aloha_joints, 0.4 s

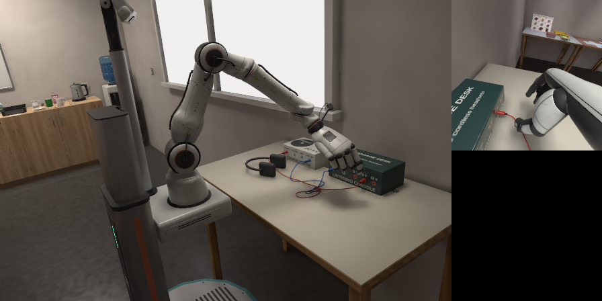R joints 15 18 113 -74 46 128, 628 -281 131, 41 -7 -91, -18 -98 -1, 44, tips 22 22 176, 21 113 178, 9 62 105, -14 57 93, -30 56 84. Torso joints 487. Base. Camera -334 -1039 660, 46 82 -34, 85 -52 -10
[0.270, 0.319, 1.970, -1.298, 0.801, 2.242, 0.32, 0.022, 0.022, 0.176, 0.021, 0.113, 0.178, 0.009, 0.062, 0.105, -0.014, 0.057, 0.093, -0.030, 0.056, 0.084, 0.487, 0.000, 0.000, 0.000]

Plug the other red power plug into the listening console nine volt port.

[0.287, 0.180, 2.110, -1.387, 0.740, 2.384, 0.34, 0.021, 0.020, 0.176, 0.021, 0.112, 0.178, 0.009, 0.062, 0.105, -0.014, 0.057, 0.093, -0.030, 0.056, 0.084, 0.487, 0.000, 0.000, 0.000]
